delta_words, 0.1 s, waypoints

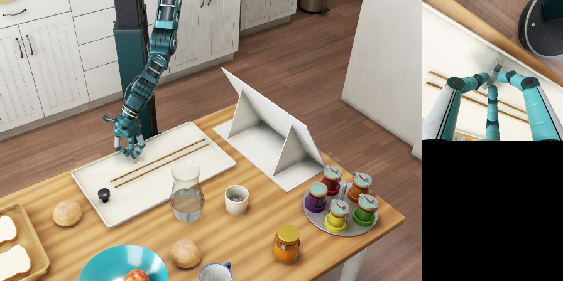R -281 1113 1249, 0 100 0, 81 0 59, 19, tips 0 -17 153, 16 9 153, -15 9 153. Base. Camera 1155, 0 65 76, 100 0 0

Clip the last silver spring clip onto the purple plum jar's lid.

R up 7 cw 1 close 17t500505497i495497497m506497496 B500500500
